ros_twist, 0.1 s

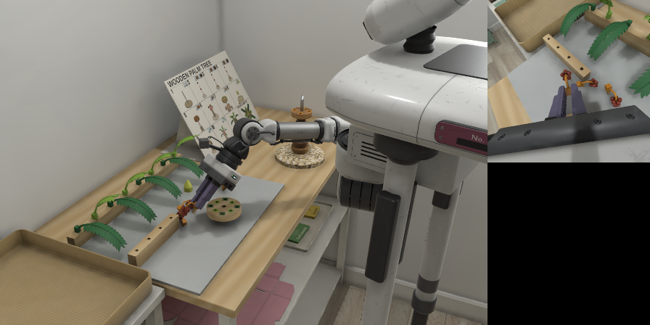R 639 111 91, 19 68 -71, 97 -26 1, 11. Base. Camera -159 865 774, 57 -68 -46, -76 -64 -1

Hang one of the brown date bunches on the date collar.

twist: {linear: {x: 0.029, y: -0.229, z: 0.081}, angular: {x: -0.20, y: 0.08, z: -0.40}}
gripper: {position: 0.000}
cmd_vel: {linear: {x: 0.000, y: 0.000}, angular: {z: 0.00}}
